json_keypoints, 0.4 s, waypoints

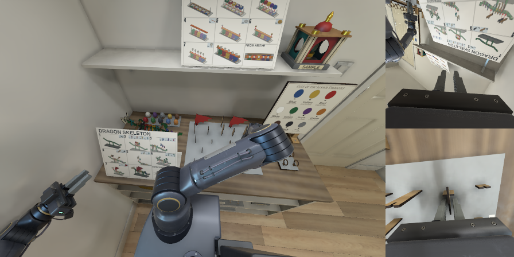R -317 -520 31, -3 0 -100, 1 100 0, 16. L 397 -231 271, -56 -82 14, 82 -57 -8, 18. Base. Head -86 49. Camera -24 -79 761, 5 -65 -76, -100 -7 0
{"right": {"points": [-313.5, -519.5, 150.6, -316.7, -537.5, 30.7, -316.4, -501.8, 30.7]}, "left": {"points": [464.1, -132.5, 254.3, 412.9, -241.6, 269.4, 381.7, -219.8, 272.5]}, "base": [0.0, 0.0, 0.000], "head": [-1.499, 0.864]}

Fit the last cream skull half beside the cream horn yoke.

{"right": {"points": [-313.2, -519.3, 150.7, -316.3, -529.5, 30.8, -316.2, -509.5, 30.7]}, "left": {"points": [464.1, -132.6, 254.2, 412.9, -241.8, 269.3, 381.6, -220.0, 272.5]}, "base": [-0.1, 0.0, 0.000], "head": [-1.497, 0.863]}
